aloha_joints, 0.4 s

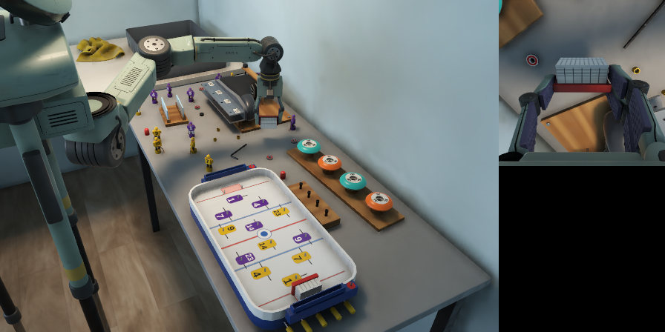R joints -55 104 100 71 -107 -85 -77, 814 215 858, 0 1 -100, -89 45 0, 65. Torso joints 620. Base. Camera 178 -955 1608, 35 73 -59, 90 -43 0
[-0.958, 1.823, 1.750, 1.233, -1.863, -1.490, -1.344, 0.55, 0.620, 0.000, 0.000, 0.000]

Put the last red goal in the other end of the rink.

[-1.016, 1.861, 1.712, 1.397, -1.876, -1.493, -1.145, 0.47, 0.618, 0.000, 0.000, 0.000]
